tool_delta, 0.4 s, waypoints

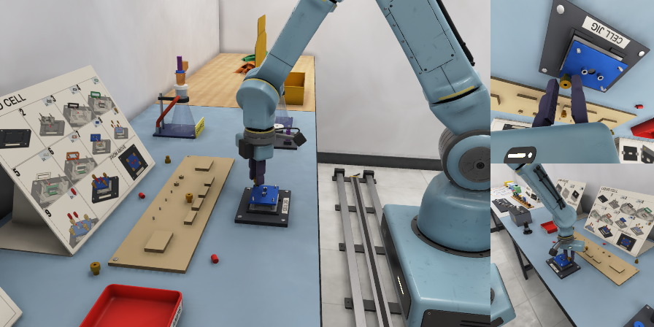R 34 398 832, 1 100 0, 46 0 -89, 20. Base. Camera 459, 0 40 92, 100 -1 0

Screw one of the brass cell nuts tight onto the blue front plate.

R508497500500500396500 B500500500
